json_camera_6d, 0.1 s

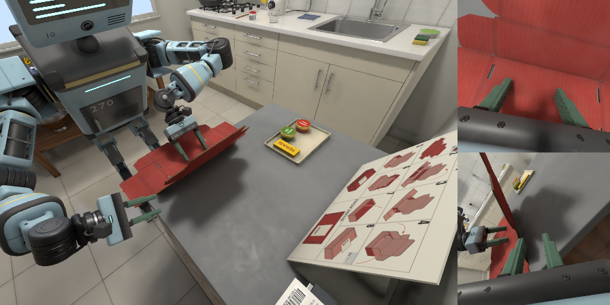R -203 141 552, 74 -18 65, 37 91 -16, 30. L -122 -2 748, 50 85 16, -72 51 -47, 75. Base. Camera 532, -5 -71 -70
{"right": {"position": [-0.203, 0.141, 0.552], "rotation": [0.562, -0.360, -0.744, 0.368, 0.915, -0.165], "gripper": 0.030}, "left": {"position": [-0.122, -0.002, 0.748], "rotation": [0.482, -0.114, -0.869, -0.720, 0.513, -0.467], "gripper": 0.075}, "base": [0.000, 0.000, 0.000]}

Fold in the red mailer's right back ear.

{"right": {"position": [-0.202, 0.144, 0.555], "rotation": [0.626, -0.249, -0.739, 0.251, 0.962, -0.111], "gripper": 0.000}, "left": {"position": [-0.119, 0.009, 0.758], "rotation": [0.496, -0.096, -0.863, -0.714, 0.520, -0.469], "gripper": 0.075}, "base": [0.000, 0.000, 0.000]}
